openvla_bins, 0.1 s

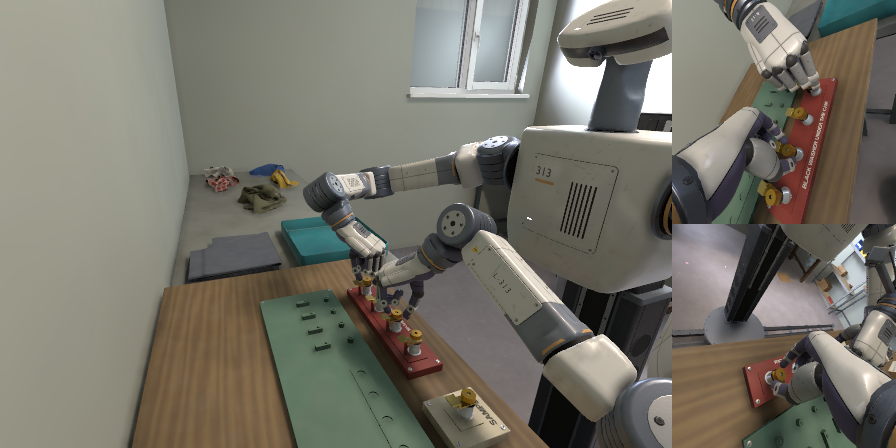R 73 124 802, -1 94 34, 90 15 -40, 13, tips 15 27 124, 15 67 126, 6 43 73, -10 40 66, -22 39 60. L 120 169 678, -1 94 34, 90 16 -40, 12, tips 15 -28 124, 15 -66 125, 6 -43 74, -10 -41 65, -21 -39 59. Base. Camera 457, 0 -94 -35

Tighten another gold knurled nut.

128 128 128 128 129 128 14 128 130 128 128 125 128 128 128 128 128 128 128 128 128 128 128 128 128 128 129 128 15 128 126 128 128 130 128 128 128 128 128 128 128 128 128 128 128 128 128
